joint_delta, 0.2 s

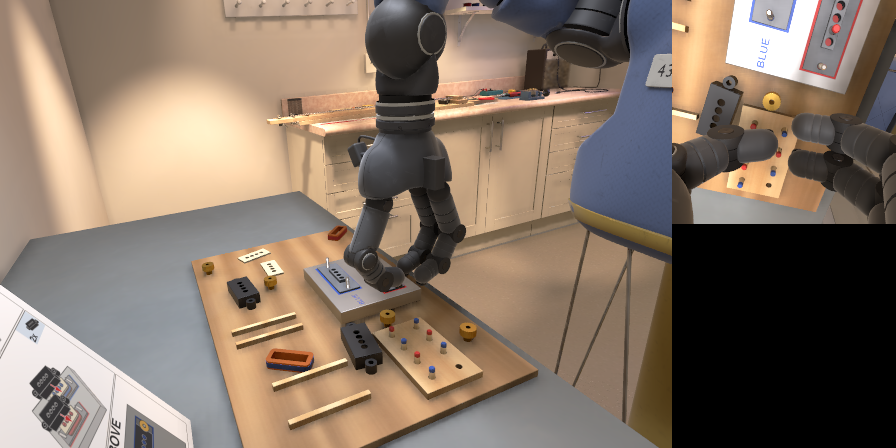R joints 122 25 -117 133 -62 12 -1, 536 -59 75, 0 0 -100, -97 -26 0, 8, tips 0 -16 159, 15 15 160, -15 14 160. Torso joints 608. Camera 749 333 319, -30 -89 -36, -94 34 -6

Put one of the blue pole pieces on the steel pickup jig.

R482444520458502508579499t500499500i500499500m500500500
